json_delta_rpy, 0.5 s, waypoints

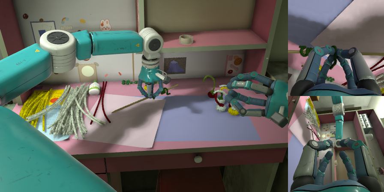R 535 -110 259, -21 98 0, 76 17 63, 26, tips 0 -20 124, 20 0 123, 0 20 123, -20 0 123. L 652 242 54, 4 5 -100, -84 -54 -6, 1, tips 0 5 120, 9 0 120, 0 -9 120, -11 0 121. Camera -1 -329 582, 63 58 -52, 67 -74 -2

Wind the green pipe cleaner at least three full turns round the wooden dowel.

{"right": {"position": {"x": 0.2, "y": -0.3, "z": -0.6}, "thumb": {"thumb_x": 0.0, "thumb_y": 0.6, "thumb_z": -0.7}, "index": {"index_x": -0.1, "index_y": 0.0, "index_z": 0.0}, "middle": {"middle_x": 0.0, "middle_y": 0.1, "middle_z": -0.7}, "ring": {"ring_x": -0.3, "ring_y": 0.0, "ring_z": -0.2}}, "left": {"position": {"x": -3.1, "y": -13.1, "z": -29.3}, "rotation": {"roll": -2.1, "pitch": 1.9, "yaw": 0.0}, "grip": 0.00, "thumb": {"thumb_x": 0.0, "thumb_y": -19.9, "thumb_z": -14.9}, "index": {"index_x": -26.2, "index_y": 0.0, "index_z": -22.0}, "middle": {"middle_x": 0.0, "middle_y": 27.7, "middle_z": -22.9}, "ring": {"ring_x": 27.9, "ring_y": 0.0, "ring_z": -23.1}}}
